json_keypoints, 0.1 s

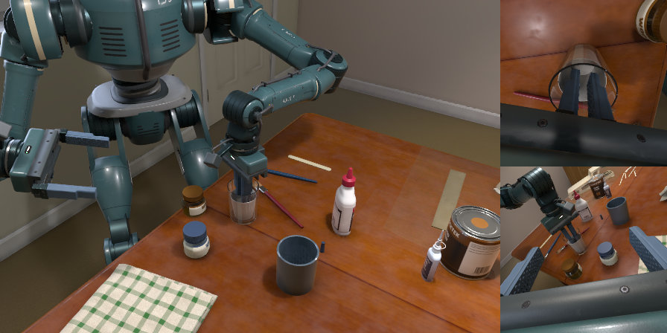R 446 -149 217, 27 94 -19, 93 -31 -22, 110. L 432 131 63, -1 0 -100, -98 -22 1, 12. Camera 1106 -120 633, -77 30 -57, 37 93 0
{"right": {"points": [413.7, -262.1, 239.3, 385.9, -128.7, 231.1, 506.4, -168.6, 202.9]}, "left": {"points": [432.7, 130.8, 182.5, 416.2, 127.6, 62.7, 447.1, 134.6, 62.4]}}

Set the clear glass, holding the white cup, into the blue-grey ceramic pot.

{"right": {"points": [413.5, -262.0, 239.6, 385.7, -128.7, 231.5, 506.2, -168.6, 203.3]}, "left": {"points": [433.0, 132.0, 214.5, 417.1, 127.4, 94.6, 447.9, 134.4, 94.4]}}
